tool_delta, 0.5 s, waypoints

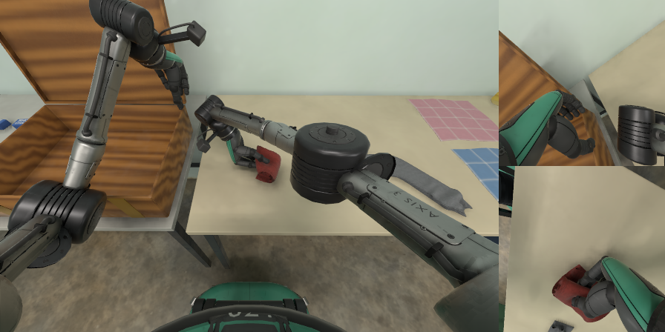R 41 452 354, 92 31 -24, -30 95 8, 8, tips 15 27 125, 21 49 125, 5 50 126, -13 46 121, -28 49 109. L -181 279 449, -1 100 0, 6 0 -100, 51, tips 15 -14 124, 21 -79 125, 4 -80 125, -12 -80 121, -27 -82 109. Base. Head 0 45. Camera 1284, 0 79 61, 100 0 0

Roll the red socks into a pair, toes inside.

R501506499490500501494t501507497i500511500m499514499r499517501l499520501 L500500500t500500500i500500500m500499500r500500500l500500500 B500500500
